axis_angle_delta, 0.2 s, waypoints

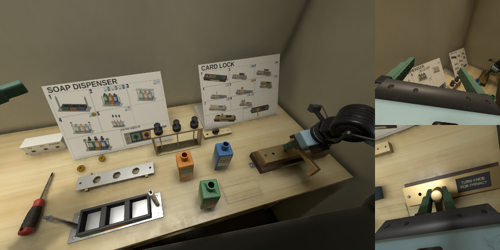R 431 -442 99, 34 2 -94, 7 -100 1, 24. L 474 283 421, 76 -65 -7, -65 -75 -14, 110. Base. Head -9 47. Camera 183 -13 551, 67 -11 -74, -16 -99 0

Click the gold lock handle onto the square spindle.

right position: 0.0 0.0 -1.0; rotation: 0.10 0.99 -0.02 0.1; gripper: 0.0
left position: 0.0 0.0 0.0
base: 0.0 0.0 0.0
